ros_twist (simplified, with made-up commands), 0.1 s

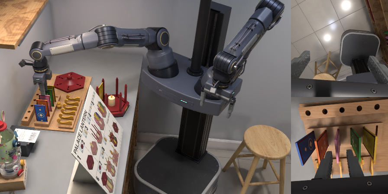R 563 -503 155, 0 0 -100, -86 -51 0, 26. L 344 284 310, 0 0 -100, 0 -100 0, 110. Base. Camera 1508 696 1292, -66 -43 -62, -58 82 5

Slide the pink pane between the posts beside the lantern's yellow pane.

right_twist: {linear: {x: 0.003, y: 0.003, z: -0.021}, angular: {x: 0.00, y: 0.00, z: 0.00}}
right_gripper: {position: 0.026}
left_twist: {linear: {x: 0.000, y: 0.000, z: 0.000}, angular: {x: 0.00, y: 0.00, z: 0.00}}
left_gripper: {position: 0.110}
cmd_vel: {linear: {x: 0.000, y: 0.000}, angular: {z: 0.00}}
